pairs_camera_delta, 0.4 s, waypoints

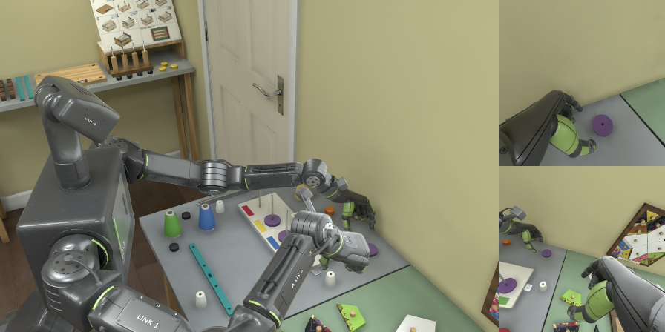R 207 216 1088, -5 63 77, 97 -15 18, 41, tips 15 9 125, 14 86 126, 6 44 74, -10 40 66, -21 39 59. L 322 182 1397, 22 96 15, -89 26 -37, 40, tips 15 -9 124, 15 -85 125, 6 -44 74, -10 -40 66, -21 -39 60. Base. Camera 978, -3 -84 -55

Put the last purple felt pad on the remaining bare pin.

R: position x=+0 y=+0 z=+0 grip=+1 thumb thumb_x=+0 thumb_y=+0 thumb_z=+0 index index_x=+0 index_y=+0 index_z=+0 middle middle_x=+0 middle_y=+0 middle_z=+0 ring ring_x=+0 ring_y=+0 ring_z=-1 little little_x=+0 little_y=+0 little_z=-1 | L: position x=+27 y=+29 z=-7 rotation rx=-0.1 ry=-1.3 rz=-1.6 thumb thumb_x=+0 thumb_y=+0 thumb_z=+0 index index_x=+0 index_y=+0 index_z=+0 middle middle_x=+0 middle_y=+0 middle_z=+0 ring ring_x=+0 ring_y=+0 ring_z=+0 little little_x=+0 little_y=+0 little_z=+0 | base forward=+0 left=+0 turn_left=+0.0
